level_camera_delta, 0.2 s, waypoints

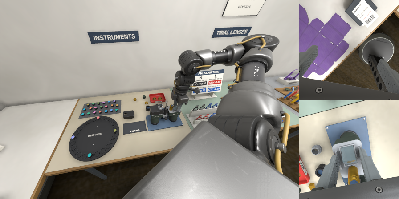R 168 466 416, 0 100 0, 17 0 -98, 38. L -613 195 -164, 0 100 0, 78 0 63, 110. Base. Head -39 44. Camera 1464, 0 70 72, 100 0 0

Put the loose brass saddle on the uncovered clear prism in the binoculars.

R500495500 L500500500 B500500500
